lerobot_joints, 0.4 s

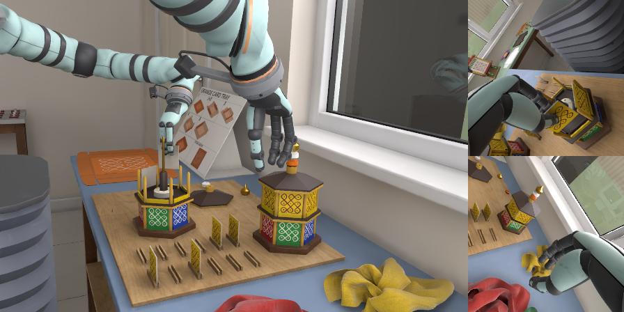R joints 66 95 -68 124 89 -49 42, 452 -290 270, 0 0 -100, 90 43 0, 23, tips 13 21 105, 18 57 105, 3 57 105. L joints 61 54 -57 91 139 -94 -50, 438 157 182, -1 0 -100, 49 87 -1, 0, tips 13 -32 104, 18 -42 105, 3 -42 105. Torso joints 275. Base. Camera 172 -770 415, 41 88 -25, 91 -42 3
{"right_j1.pos": 66.4, "right_j2.pos": 94.6, "right_j3.pos": -67.5, "right_j4.pos": 123.7, "right_j5.pos": 89.2, "right_j6.pos": -49.1, "right_j7.pos": 42.0, "right_grip.pos": 29, "right_thumb_x.pos": 12.6, "right_thumb_y.pos": 21.5, "right_thumb_z.pos": 104.7, "right_index_x.pos": 18.1, "right_index_y.pos": 57.2, "right_index_z.pos": 105.0, "right_middle_x.pos": 2.9, "right_middle_y.pos": 57.0, "right_middle_z.pos": 104.9, "left_j1.pos": 60.7, "left_j2.pos": 53.7, "left_j3.pos": -57.4, "left_j4.pos": 91.0, "left_j5.pos": 139.2, "left_j6.pos": -93.6, "left_j7.pos": -49.6, "left_grip.pos": 0, "left_thumb_x.pos": 12.7, "left_thumb_y.pos": -31.8, "left_thumb_z.pos": 104.2, "left_index_x.pos": 17.6, "left_index_y.pos": -41.8, "left_index_z.pos": 105.1, "left_middle_x.pos": 3.5, "left_middle_y.pos": -42.2, "left_middle_z.pos": 105.0, "t1.pos": 275.3, "forward.pos": 0.0, "left.pos": 0.0, "turn_left.pos": 0.0}

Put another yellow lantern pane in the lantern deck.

{"right_j1.pos": 66.4, "right_j2.pos": 94.6, "right_j3.pos": -67.5, "right_j4.pos": 123.7, "right_j5.pos": 89.2, "right_j6.pos": -49.1, "right_j7.pos": 42.0, "right_grip.pos": 29, "right_thumb_x.pos": 12.7, "right_thumb_y.pos": 21.0, "right_thumb_z.pos": 103.8, "right_index_x.pos": 18.1, "right_index_y.pos": 58.1, "right_index_z.pos": 104.9, "right_middle_x.pos": 3.0, "right_middle_y.pos": 57.6, "right_middle_z.pos": 104.9, "left_j1.pos": 56.9, "left_j2.pos": 50.6, "left_j3.pos": -57.7, "left_j4.pos": 87.6, "left_j5.pos": 134.9, "left_j6.pos": -91.5, "left_j7.pos": -53.6, "left_grip.pos": 0, "left_thumb_x.pos": 13.8, "left_thumb_y.pos": -42.3, "left_thumb_z.pos": 100.3, "left_index_x.pos": 16.8, "left_index_y.pos": -35.3, "left_index_z.pos": 102.3, "left_middle_x.pos": 3.7, "left_middle_y.pos": -38.3, "left_middle_z.pos": 103.1, "t1.pos": 275.3, "forward.pos": 0.1, "left.pos": -0.1, "turn_left.pos": 0.0}
